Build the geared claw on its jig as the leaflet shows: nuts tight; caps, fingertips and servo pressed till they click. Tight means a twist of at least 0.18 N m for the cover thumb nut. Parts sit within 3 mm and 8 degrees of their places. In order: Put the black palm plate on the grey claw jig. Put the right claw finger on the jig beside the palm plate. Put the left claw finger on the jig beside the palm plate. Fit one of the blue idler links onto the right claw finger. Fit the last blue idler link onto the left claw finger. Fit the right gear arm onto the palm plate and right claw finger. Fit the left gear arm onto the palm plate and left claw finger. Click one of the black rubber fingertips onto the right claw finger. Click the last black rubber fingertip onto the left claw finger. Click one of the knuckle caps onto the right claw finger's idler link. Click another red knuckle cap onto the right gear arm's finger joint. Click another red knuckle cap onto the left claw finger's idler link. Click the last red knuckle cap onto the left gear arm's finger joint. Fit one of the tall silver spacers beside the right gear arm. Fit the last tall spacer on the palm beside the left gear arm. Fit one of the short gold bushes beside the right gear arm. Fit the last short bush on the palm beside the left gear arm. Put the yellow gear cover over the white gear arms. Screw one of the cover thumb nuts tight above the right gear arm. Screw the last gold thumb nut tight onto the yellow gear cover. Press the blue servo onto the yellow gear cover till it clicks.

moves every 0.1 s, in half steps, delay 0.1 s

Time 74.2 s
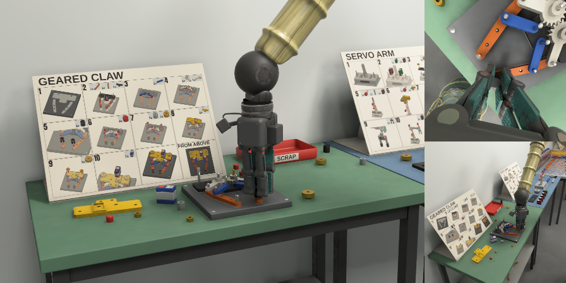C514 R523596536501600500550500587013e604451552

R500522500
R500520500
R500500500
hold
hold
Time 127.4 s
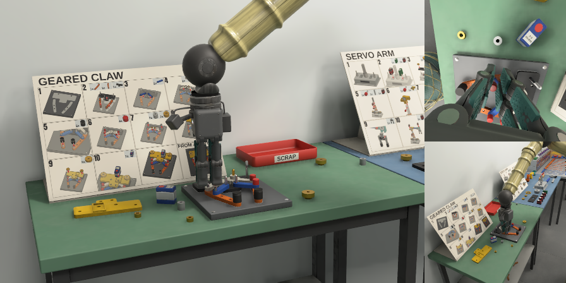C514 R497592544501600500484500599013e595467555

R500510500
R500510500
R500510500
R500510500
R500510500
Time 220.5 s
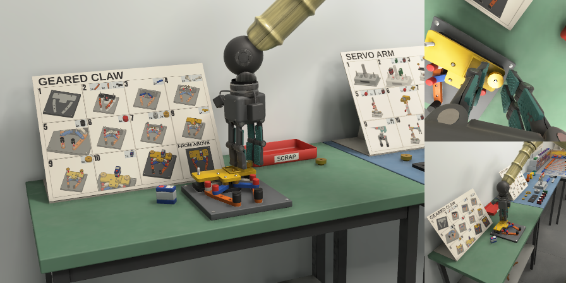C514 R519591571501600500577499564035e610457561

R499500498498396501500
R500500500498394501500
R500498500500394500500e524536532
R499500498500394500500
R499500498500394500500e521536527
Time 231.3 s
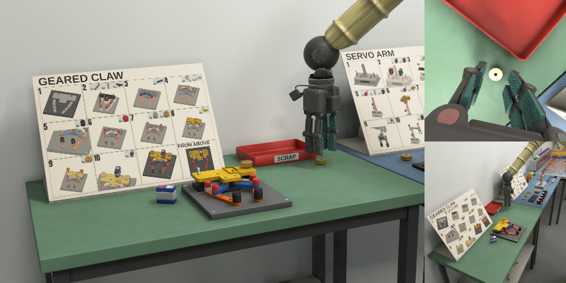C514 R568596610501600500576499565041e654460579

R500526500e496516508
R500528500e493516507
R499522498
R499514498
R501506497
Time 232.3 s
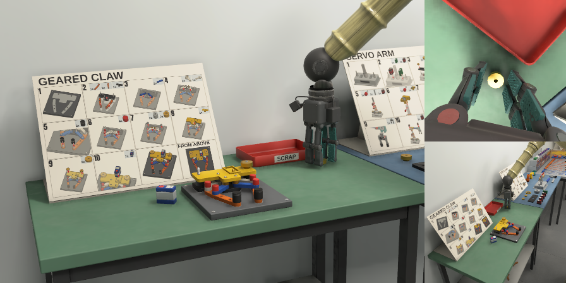C514 R568603610501600500576499565038e652464581

hold
R499498498
hold
hold
R499484498
R498470497500496500500
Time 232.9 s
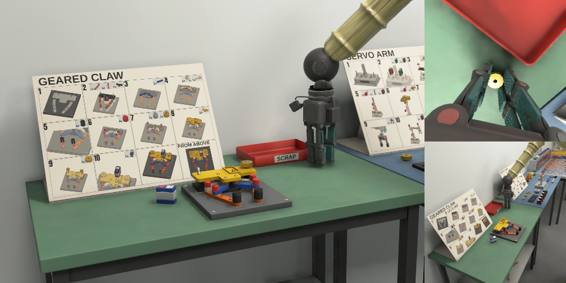C514 R568603610501600500576499565023e652464581

R489462491500478500500
R473460482500458500500
R453464469500440500500e496502501
R439466460500428500500e484510501
R432470454500420500500e474512501
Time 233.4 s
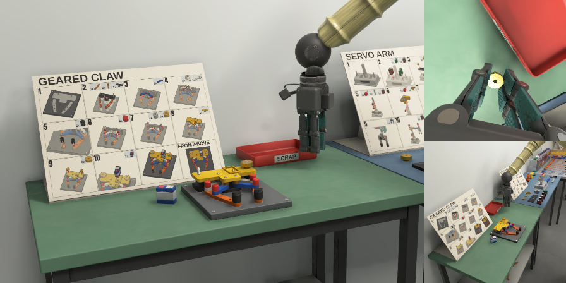C514 R560593605501600500548500588023e653462580

R426470451500416500500e466512499
R422474449500414500500e460514498
R422478449500414500500e457518498
R423480448500414500500e454520497
R423482448500414500500e453520495
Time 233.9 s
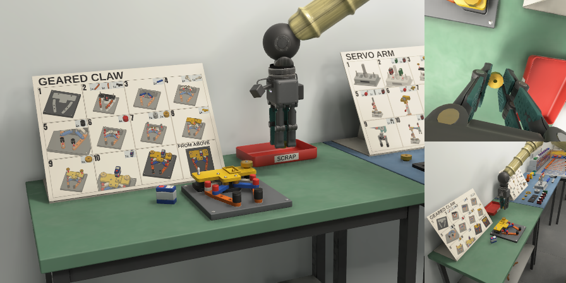C514 R540586592502600500469500595023e643466580

R422484449498414501500e449520493
R421484448498412501500e447522493
R422488446501414502500e446524491
R422490446501414502500e443526488
R421492448498414501500e439528486
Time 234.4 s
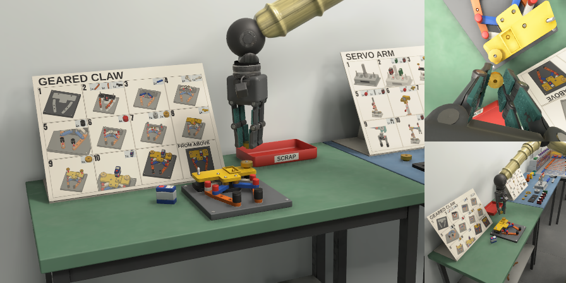C514 R516581577501600500406501534023e625473577

R422496449498414501500e437528482
R423500451501416502500e439532481
R429502452501420502500
R437506458500430500500
R451512468500444500500
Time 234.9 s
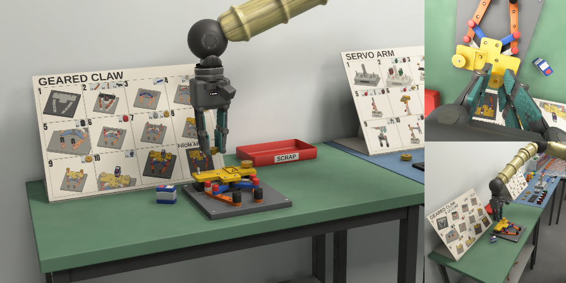C514 R498581565501600500406501465023e611480572

R468516478499460503500
R482516488499474503500e487520499
R493512497501486502500e495518503
R499508498500496500500e499510503
hold
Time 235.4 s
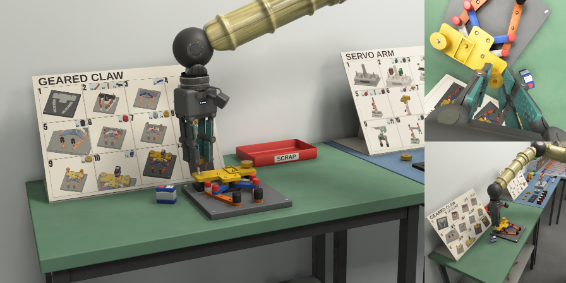C514 R491585561501600500420501440023e603486570

hold
R500500500
R500502500
R499506503
R499508503
R500508500
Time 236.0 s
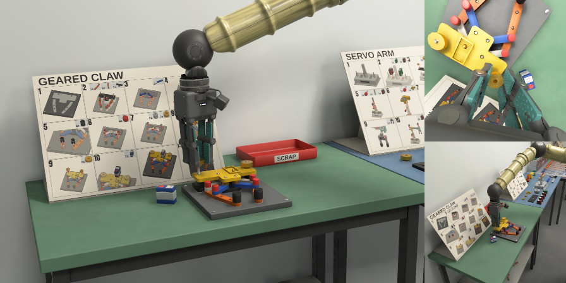C514 R491586561501600500419501441023e603487570

R501508497
R501508497
R500510500
R500510500
R500510500
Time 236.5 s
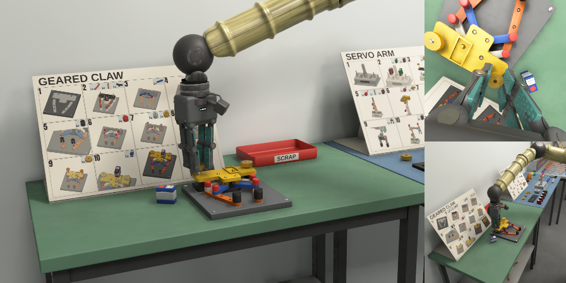C514 R491589561501600500419501441023e602488570

R500510500
R500510500
R500512500
R500500500
hold
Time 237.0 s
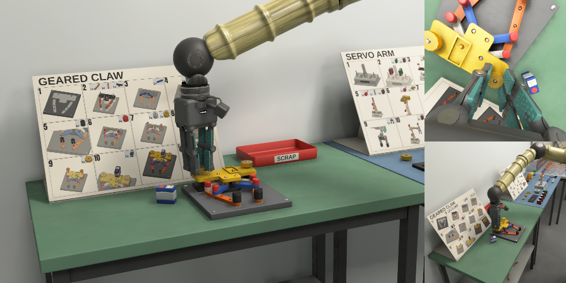C514 R491590561501600500419500441023e602488570

hold
hold
hold
hold
R500500500500544500500
R500500500500590500500e492480488
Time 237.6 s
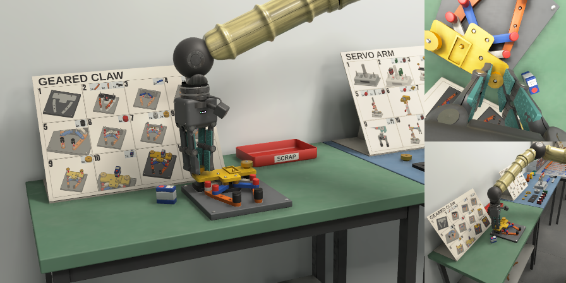C514 R491590561501600500412500452023e602487569

R500500500500606500500
R500500500500606500500e487476485
R500500500502606499500
R500500500500604500500e486472480
R500502500500606500500
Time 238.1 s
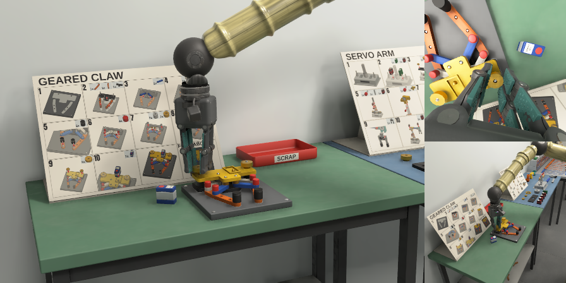C514 R491590561500600500408500539023e600481566

R500502500500606500500e484472477
R500502500500606500500
R500502500500606500500e482472474
R500502500499606498500
R499502498499606498500e480474470
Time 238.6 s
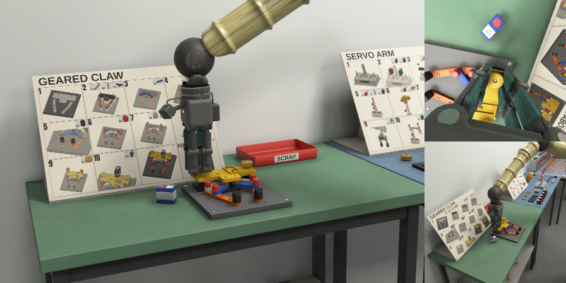C514 R491590561500600500484500599023e596473559

R499502498502606499500
R499502498502606499500
R500502500500606500500e478474464
R500502500500606500500
R500502500500606500500
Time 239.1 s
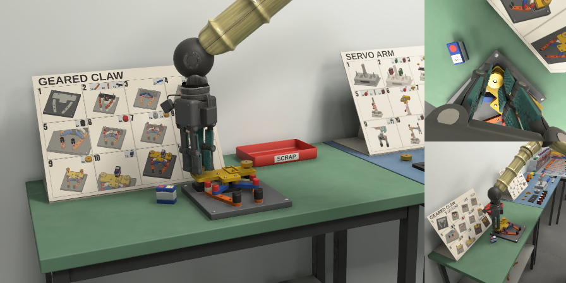C514 R491590561500600500575500566023e590465550

R500502500500606500500e472478456
R499502498500604500500
R500502500500606500500
R502502499500606500500e471482450
R502502499500606500500
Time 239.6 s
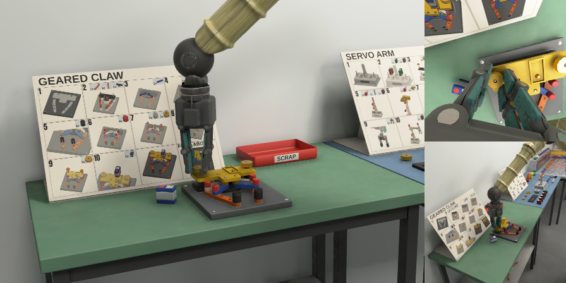C514 R491590561500600500596500472023e583458537

R500502500500606500500
R500504500500606500500e468492447
R499504498500606500500
R500504500500598500500
R500504500500560500500
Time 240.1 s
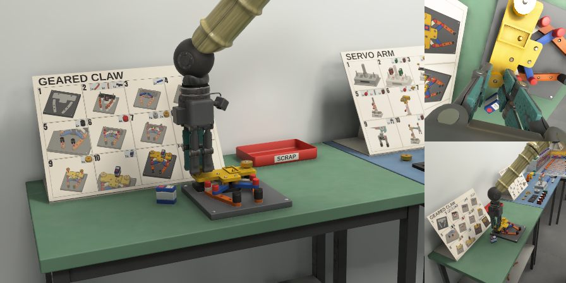C514 R491590561500600500528500404023e575455523

hold
R500502500500502500500
hold
R500500500500500500500
hold
hold
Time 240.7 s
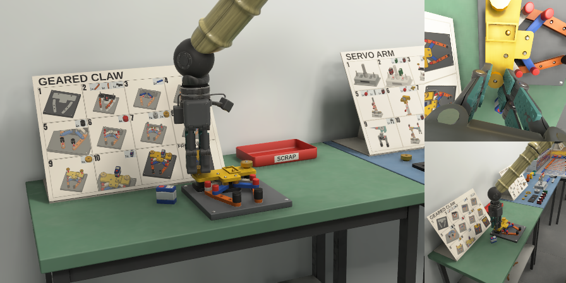C514 R491590561500600500510500401023e572455518

hold
R500500500500498500511
hold
hold
hold
R499500498500498500500
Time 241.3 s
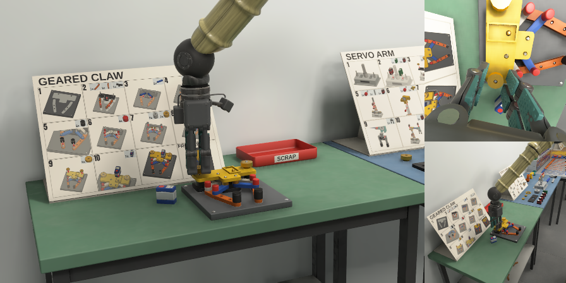C514 R491590562500600500511500401034e572455518

R499500498502464499500
R502502499502422499500
R503502501499400498500e530506555
R501500502499394498500
R498498501500394500500e532512558
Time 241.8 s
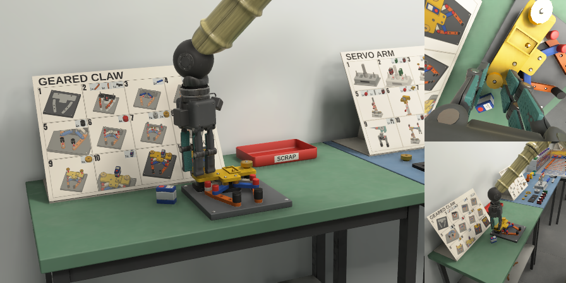C514 R492591561501600500565499424034e576456525

R499500498500394500500
R502500499500396500500
R500500500500396500500e530520555
R500498500500394500500
R500500500499394498500
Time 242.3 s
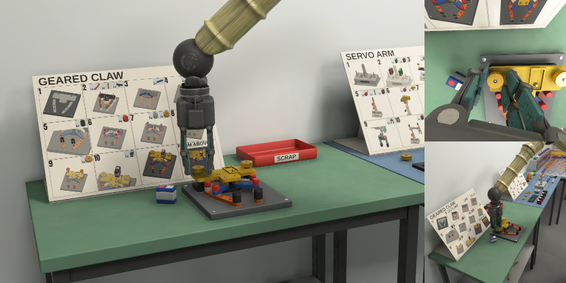C514 R491591561501600501599499514034e584459539

R501500497499396498500
R499500498500396500500e527528547
R502500499500394500500
R501500502498394501500
R500500500500396500500e521534539
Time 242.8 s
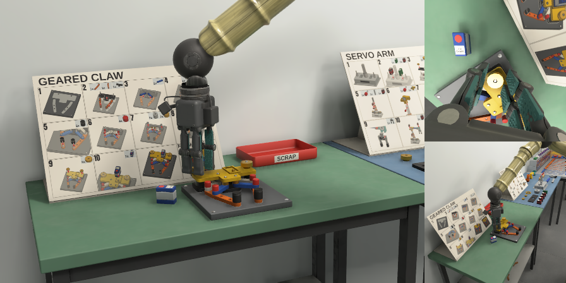C514 R491591561501600500532500595034e592468554

R499500498500396500500
R500500500500394500500
R500500500500394500500e517532529
R499500498500394500500
R501502497500394500500e515532526
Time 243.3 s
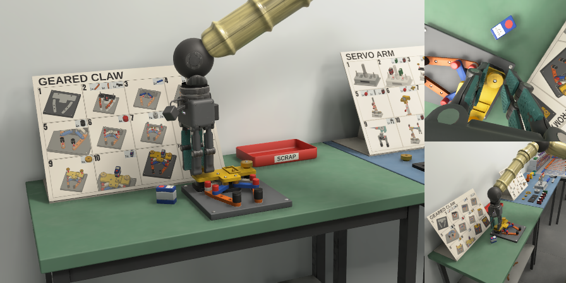C514 R491591561501600500445500584034e596475561

R500500500500394500500
R502500499500396500500e513530523
R500498500500394500500
R500500500500394500500e512528518
R499500498500394500500
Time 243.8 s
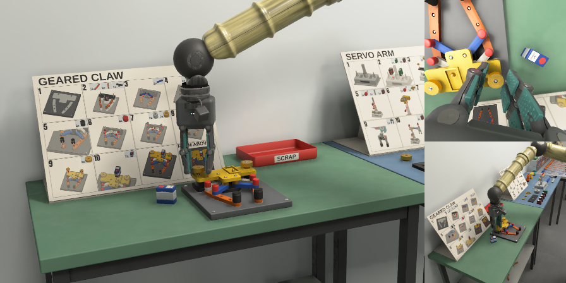C514 R491591561501600500401501488034e601485568

R502500499500398500500e510526515
R501500497500430500500
R500500500500472500500
hold
R500500500500500500466
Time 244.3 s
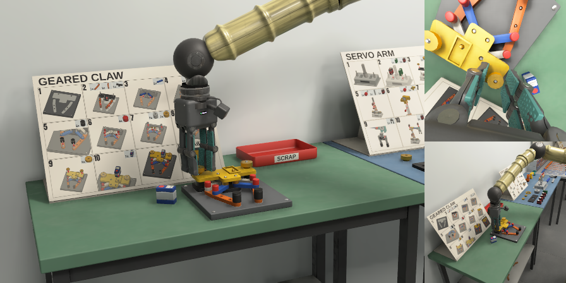C514 R491591561501600500420501441034e602488570

hold
hold
hold
R500500500500504500500
R500500500500536500500
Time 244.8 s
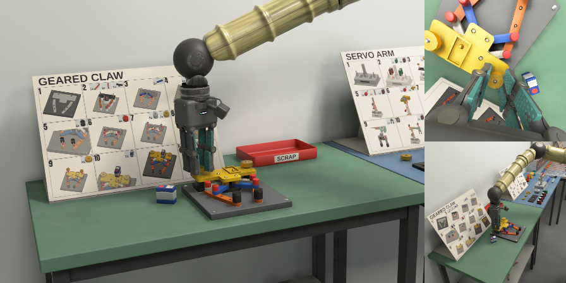C514 R491591561501600500419501441024e602488570

R500500500500578500500e494484492
R500500500500602500500
R500500500500606500500e490476485
R500500500500606500500
R500500500500606500500e488472482
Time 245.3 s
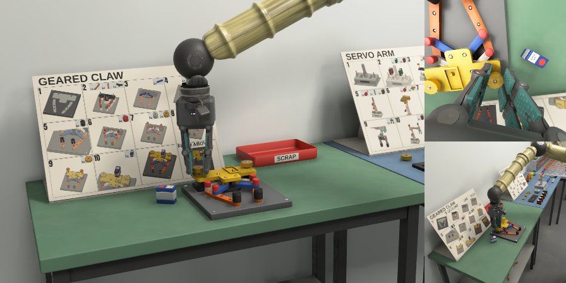C514 R491591561500600500401501516024e600484567

R500500500500606500500
R500500500502606499500e484472477
R500500500502606499500
R500500500500606500500
R500500500500606500500e483470471
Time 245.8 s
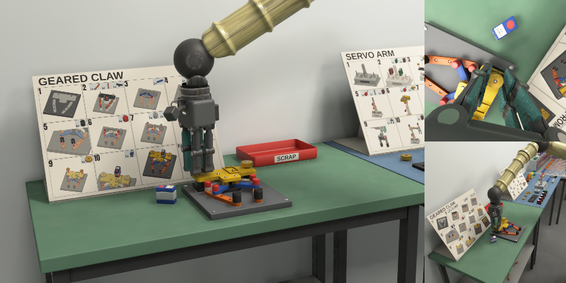C514 R491591561500600500461500592024e597476561

R499500498500606500500
R500500500500606500500e480470467
R499500498499606498500
R500502500499606498500
R500502500500604500500e476474461
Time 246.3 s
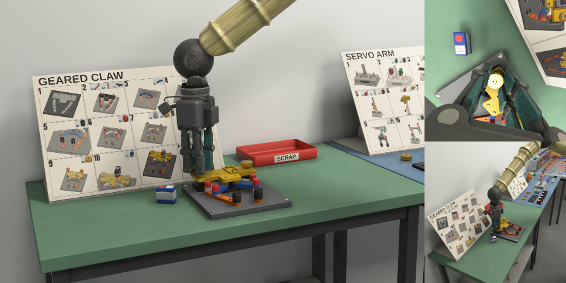C514 R491591561501600500557500582023e591467553

R502502499500606500500
R502502499500606500500e475476456
R499502498500606500500
R499502498500606500500e472480451
R500502500502606499500
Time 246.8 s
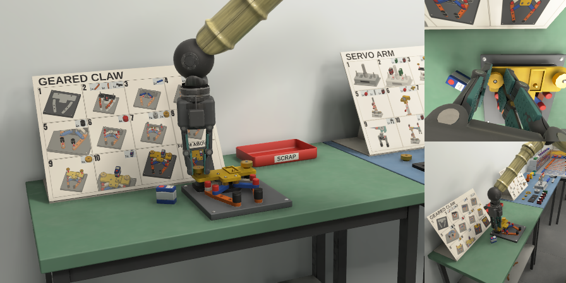C514 R491591561500600500600500496023e585460541

R500502500502604499500
R500502500500606500500e472486449
R500502500500606500500
R502502499500604500500
R502502499500602500500e470496448
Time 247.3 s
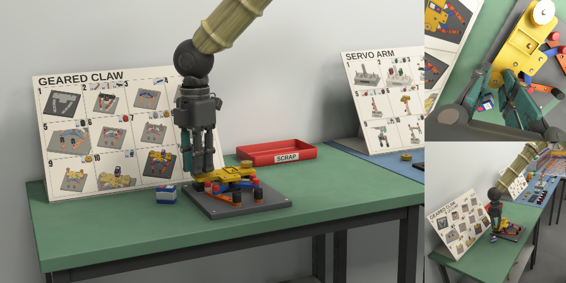C514 R491591561500600500550500413023e577456526

R500502500502570499500
R500502500502528499500
hold
hold
R500502500500498500510
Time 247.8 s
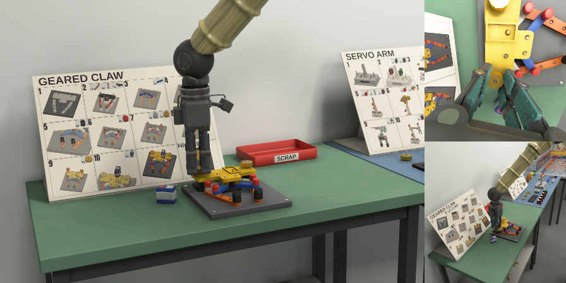C514 R491591561501600500510500401023e572455518

hold
hold
hold
R499498498500482500500
R500500500500442500500
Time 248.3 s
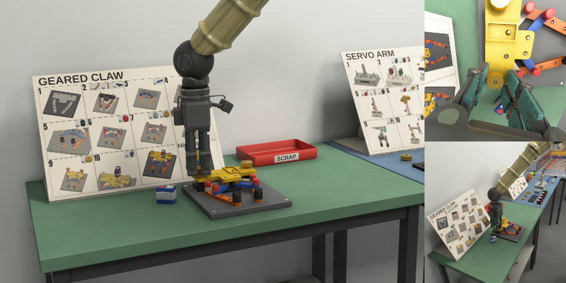C514 R491591561501600500512500401034e572455519

R501500502500408500500e528504551
R500498500500396500500
R500498500500394500500e531510556
R501500497500394500500
R500500500500394500500e531518556
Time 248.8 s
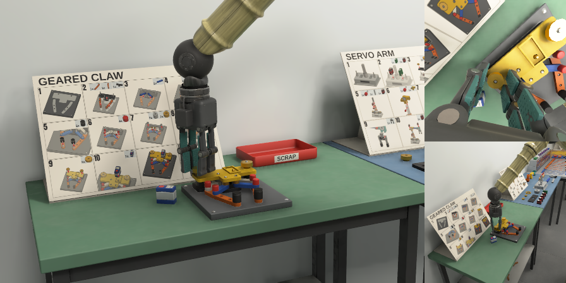C514 R491591561501600500585499447034e579457530

R500500500500396500500
R500498500500396500500
R501500497500394500500e528526551
R500500500500394500500
R501500502500394500500
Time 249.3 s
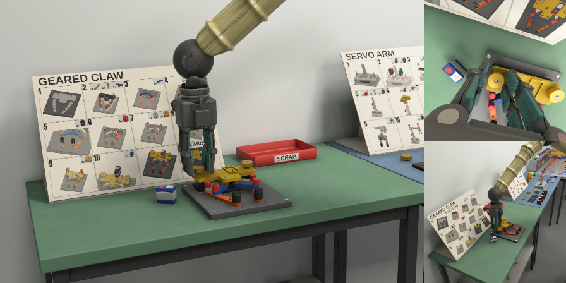C514 R491591561501600500586499552034e588463547

R500500500500394500500e525530544
R501500497500396500500
R500498500500396500500e521532539
R500500500500394500500
R500500500500394500500e520532533
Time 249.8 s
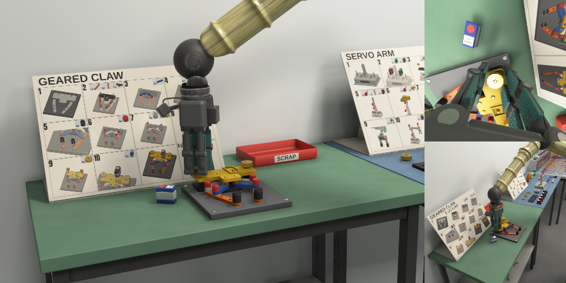C514 R491591561501600500512500599034e593470556

R499500498500394500500
R500498500500394500500e516532528
R502500499500394500500
R500500500500394500500e514532524
R499500498500394500500
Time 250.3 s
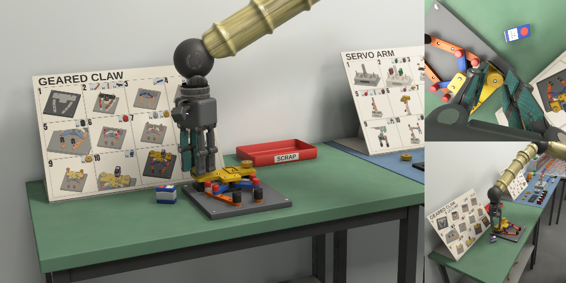C514 R491591561501600500423501563034e598478563

R500500500500394500500e514528520
R502500499500394500500
R502500499500396500500e511526517
R500500500500396500500
R500500500500410500500e509524513
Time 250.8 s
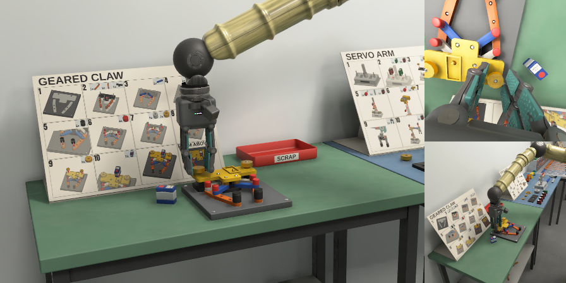C514 R491591561501600500405501469034e601486568

R499500498500450500500
R499500498
hold
R500500500500502500466
hold
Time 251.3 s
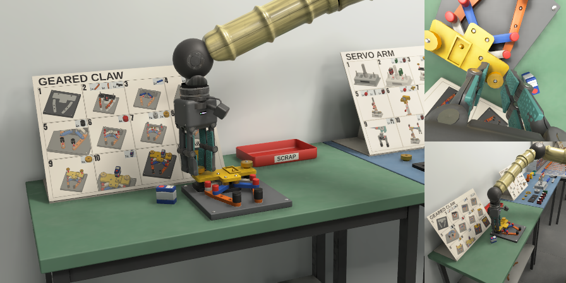C514 R491591561501600500420501441030e602489570

hold
hold
R500498500500516500500
R500500500500558500500
R500500500500592500500e495478489
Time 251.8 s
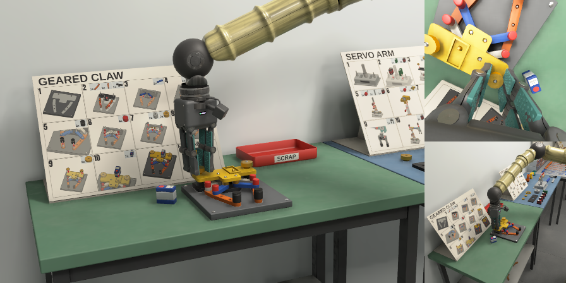C514 R491591561501600499409501458024e602487569

R500500500502604499500
R500500500502606499500e492474484
R500500500502606499500
R500500500500606500500e488472482
R500500500500606500500
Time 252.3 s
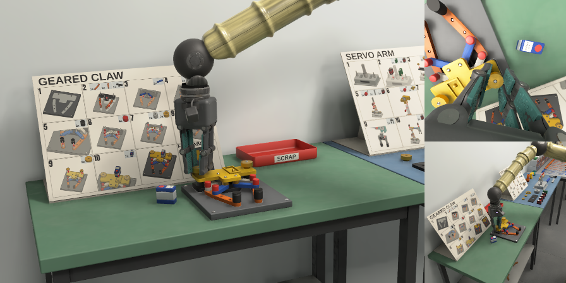C514 R491591561501600500411501545023e599482566

R500500500502604499500e487470477
R500500500502606499500
R499500498500606500500
R499500498500606500500e483472471
R500500500500606500500
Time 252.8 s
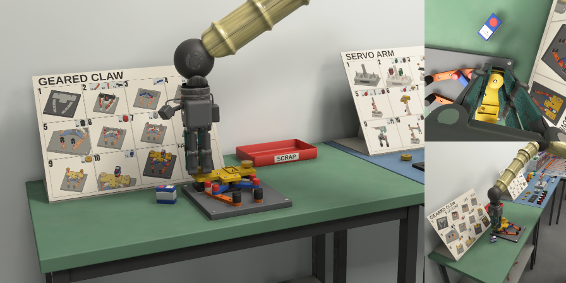C514 R491591561500600500490500599023e595473559

R500500500500606500500
R500500500500606500500e476472465
R500500500501606497500
R500500500499606498500e476474461
R499500498500604500500
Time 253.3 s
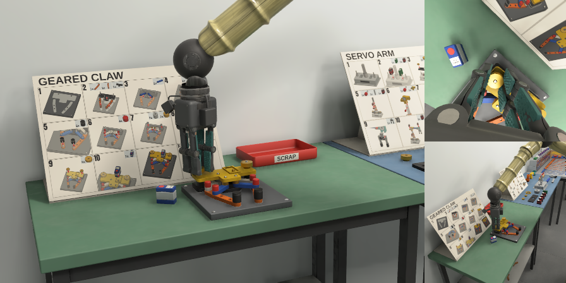C514 R491591561501600500579500561023e590466550

R500500500502604499500e474474455
R500500500502606499500
R502500499500606500500
R502500499502604499500e471482447
R500500500502606499500
